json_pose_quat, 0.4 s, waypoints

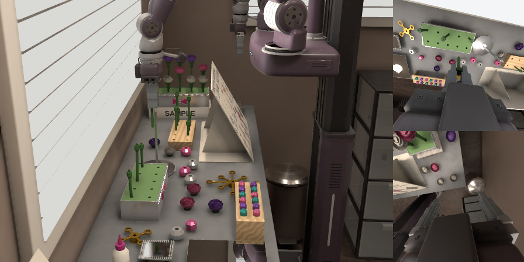R 173 -528 273, 0 0 -100, 0 -100 0, 94. L 443 324 287, -1 -1 -100, -1 -100 1, 13. Base. Camera 236 1750 741, 5 -93 -35, -100 -6 0
{"right": {"position": [0.173, -0.528, 0.273], "rotation": [0.001, -1.000, 0.000, 0.001], "gripper": 0.094}, "left": {"position": [0.443, 0.324, 0.287], "rotation": [0.007, 1.000, -0.003, -0.007], "gripper": 0.013}, "base": [0.000, 0.000, 0.000]}

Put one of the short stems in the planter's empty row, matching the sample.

{"right": {"position": [0.174, -0.529, 0.272]}, "left": {"position": [0.443, 0.326, 0.154], "rotation": [0.001, 1.000, 0.001, -0.005], "gripper": 0.000}}
